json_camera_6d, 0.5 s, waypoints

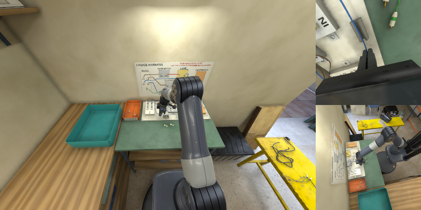R 19 78 877, -19 69 70, -4 71 -71, 2. Base. Head 0 45. Camera 728, 0 -71 -71
{"arm": {"position": [0.019, 0.078, 0.877], "rotation": [0.981, 0.164, 0.103, -0.044, 0.705, -0.708], "gripper": 0.002}, "base": [0.000, 0.000, 0.000], "head": [0.000, 0.786]}

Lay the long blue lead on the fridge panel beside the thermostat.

{"arm": {"position": [0.024, 0.091, 0.891], "rotation": [0.963, 0.179, 0.199, 0.014, 0.708, -0.706], "gripper": 0.004}, "base": [0.000, 0.000, 0.000], "head": [-0.003, 0.786]}
